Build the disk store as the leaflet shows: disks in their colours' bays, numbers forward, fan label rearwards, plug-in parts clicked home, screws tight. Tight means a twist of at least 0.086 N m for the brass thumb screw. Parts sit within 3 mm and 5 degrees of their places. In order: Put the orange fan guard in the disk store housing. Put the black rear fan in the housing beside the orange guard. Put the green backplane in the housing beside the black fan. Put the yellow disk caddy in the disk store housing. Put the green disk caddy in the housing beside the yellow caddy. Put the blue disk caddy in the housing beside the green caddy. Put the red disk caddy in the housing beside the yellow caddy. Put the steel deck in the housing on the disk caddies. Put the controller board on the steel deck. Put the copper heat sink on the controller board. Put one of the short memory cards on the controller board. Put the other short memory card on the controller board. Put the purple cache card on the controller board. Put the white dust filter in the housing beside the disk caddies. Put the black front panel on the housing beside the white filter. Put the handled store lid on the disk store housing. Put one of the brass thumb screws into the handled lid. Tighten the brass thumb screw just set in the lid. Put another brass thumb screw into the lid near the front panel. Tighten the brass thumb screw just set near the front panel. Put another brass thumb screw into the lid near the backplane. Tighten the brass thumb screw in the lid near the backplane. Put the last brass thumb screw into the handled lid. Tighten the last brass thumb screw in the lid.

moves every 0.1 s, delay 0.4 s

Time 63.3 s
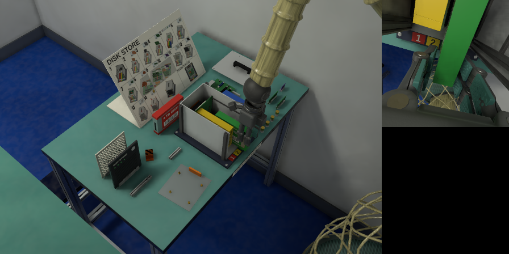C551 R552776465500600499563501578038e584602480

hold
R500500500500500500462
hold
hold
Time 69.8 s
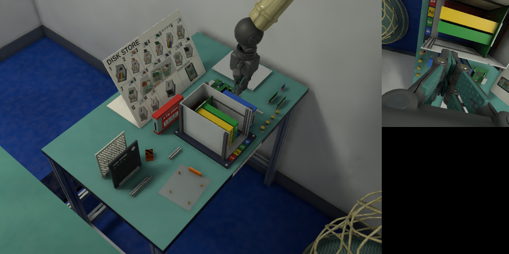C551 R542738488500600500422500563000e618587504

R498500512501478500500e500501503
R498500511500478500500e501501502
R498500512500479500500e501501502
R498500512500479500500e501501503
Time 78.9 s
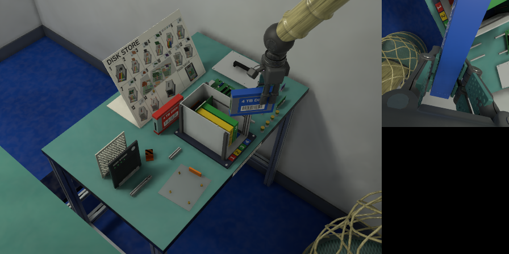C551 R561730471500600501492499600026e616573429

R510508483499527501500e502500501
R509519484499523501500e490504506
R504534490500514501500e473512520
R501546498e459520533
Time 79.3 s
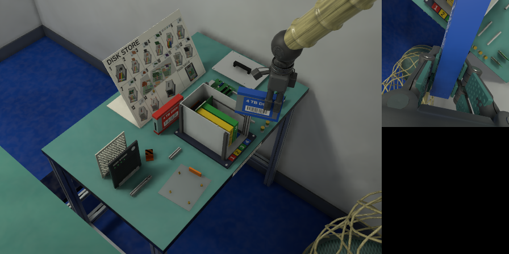C551 R566730462501600501534498594026e619573419

R500550502e454525540
R501549503e455527542
R502545503e458529541
R502540504e464530539
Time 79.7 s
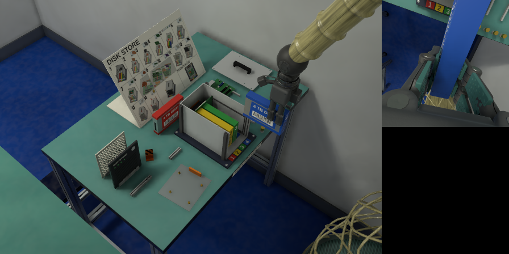C551 R569739456501600501563499578026e614575422

R502531504e474524531
R501521503e483518522
R501508501e493509511
R501500499e499503503
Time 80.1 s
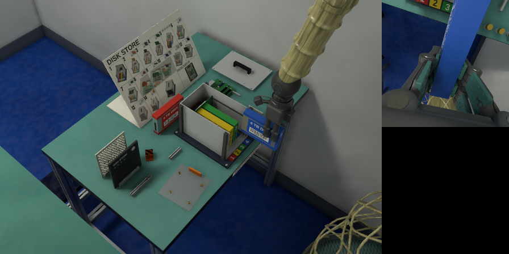C551 R570762457501600500563499578026e593587440

Re501500500
Re501500499
Re502500500
hold
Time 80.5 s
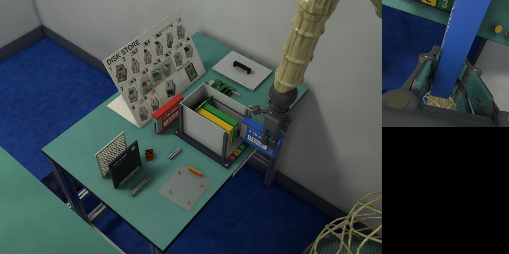C551 R570772459501600500563499578026e585595450

hold
R500497500501500501500
hold
R499501501
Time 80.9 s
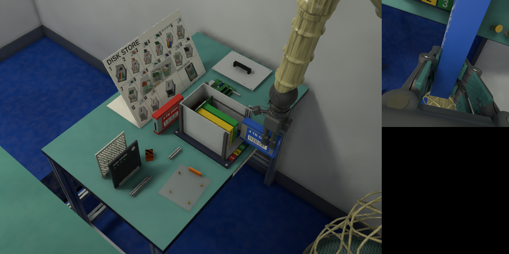C551 R570772459501600500563499578026e584595450

R499506504
R496508507
R493505509
R490500510e497505502
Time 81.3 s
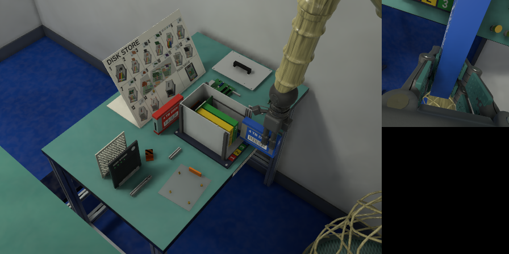C551 R570772459500600500563499578026e585595450

R486498511e498504499
R483498514e498504498
R479498517e497505498
R480498517e497504499
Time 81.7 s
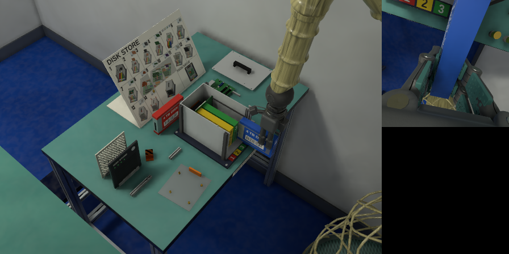C551 R568776462501600500563499578026e582598453

R485498512e497506500
R491499507e498504501
Re500502501
hold
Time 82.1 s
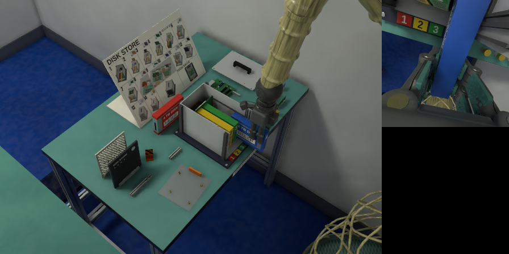C551 R560776469501600500563499578026e580600453

R500498500
hold
R500500500500500500512
hold
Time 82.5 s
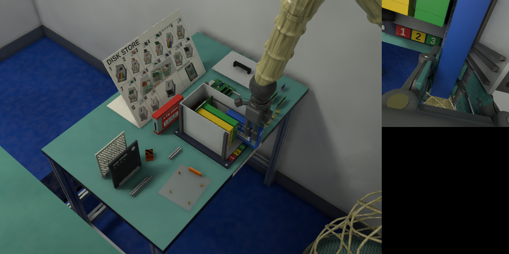C551 R556776471500600501563499578026e579601453

hold
hold
R504500496
R511500491
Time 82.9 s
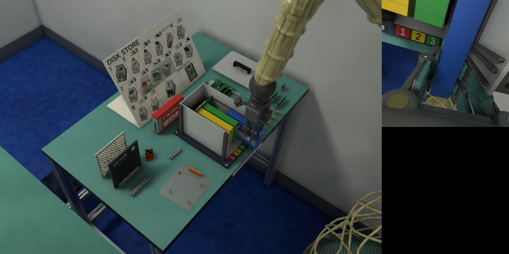C551 R556776471501600500563499578034e579601453

R517498484502500498500
R522496478506501495500
R520494476508501494500e501501429
R515494480508500494500e504504434
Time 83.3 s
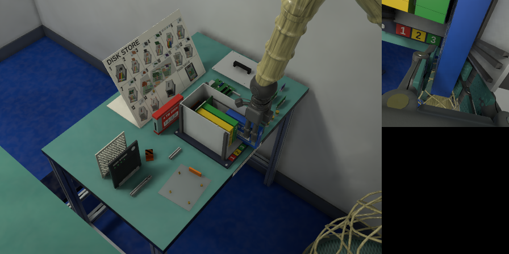C551 R557776470500600500563499578038e579601453

R509496489505500495500e504505452
R504499497e502503477
Re500501495
R500500500500500500500
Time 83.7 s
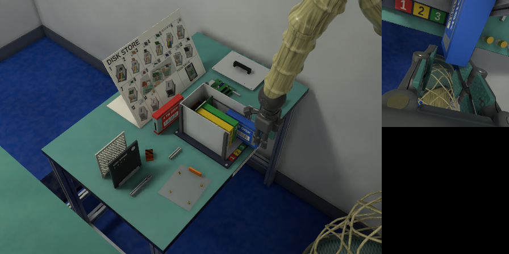C551 R566775461507599509563489577038e580601435

R500500499501500500462
hold
hold
hold
